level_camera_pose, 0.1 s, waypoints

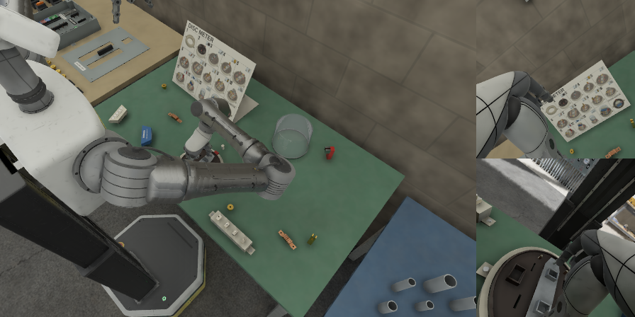R -145 968 601, -2 100 -2, -73 -3 -68, 54, tips 11 2 134, 16 99 135, 7 47 80, -11 43 71. L -314 513 856, 0 100 0, -68 0 -73, 73, tips 9 10 133, 16 -112 134, 7 -47 80, -11 -43 72. Base. Camera 1044, 0 84 54, 100 -1 0
R464742400498600498427497432054t500500500i500500500m500500500r500500500 L421628464500600500432500427073t500500500i500500500m500500500r500500500 B500500500

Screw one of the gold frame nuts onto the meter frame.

R467740399499600499427498431055r500500499 L422628464500600500432500427073t501498501i500501501m500500501
